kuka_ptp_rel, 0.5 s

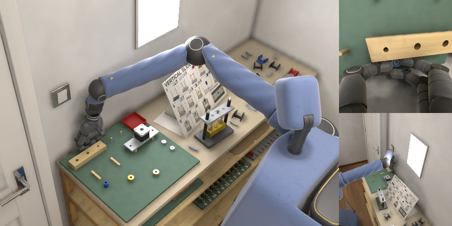R joints 101 3 -117 72 -58 16 80, 903 151 868, 9 14 -99, 12 98 15, 5, tips 0 -18 159, 15 20 161, -15 -1 154. Torso joints 664. Base. Camera -219 916 2334, 47 -56 -68, -73 -69 6

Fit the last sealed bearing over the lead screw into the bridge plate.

PTP_REL {A1 1.48, A2 0.51, A3 1.04, A4 0.92, A5 -1.33, A6 0.69, A7 0.20}
GRIP(0.0)
SET_thumb({thumb_x 0.0, thumb_y 1.5, thumb_z 0.2})
SET_index({index_x 0.0, index_y -2.9, index_z -1.2})
SET_middle({middle_x 0.0, middle_y -1.1, middle_z 0.1})
